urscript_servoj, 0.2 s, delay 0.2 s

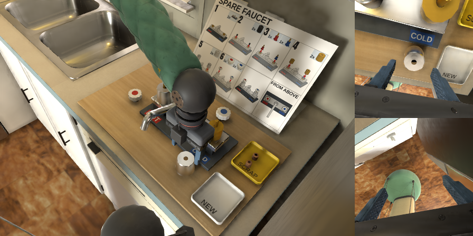R joints -7 27 -12 132 28 -115 29, 468 -276 980, 0 0 -100, 0 -100 0, 110. L joints 86 15 -115 97 -98 65 -83, 688 -97 1012, 0 1 -100, 22 -98 -1, 70. Torso joints 944. Base. Camera 451 -398 1575, 37 54 -75, 85 -53 3
servoj([-0.1285, 0.4793, -0.2021, 2.3032, 0.4814, -2.0084, 0.5073]) # right
rq_move(0) # right
servoj([1.5023, 0.2602, -2.0033, 1.6911, -1.7065, 1.1377, -1.4416]) # left
rq_move(92) # left
set_torso([0.944])
set_base([0.000, 0.000, 0.0000])

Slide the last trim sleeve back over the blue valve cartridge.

servoj([-0.1279, 0.4798, -0.1998, 2.3057, 0.4838, -2.0108, 0.5075]) # right
servoj([1.4804, 0.2525, -2.0156, 1.6716, -1.7284, 1.1180, -1.4413]) # left
set_torso([0.943])
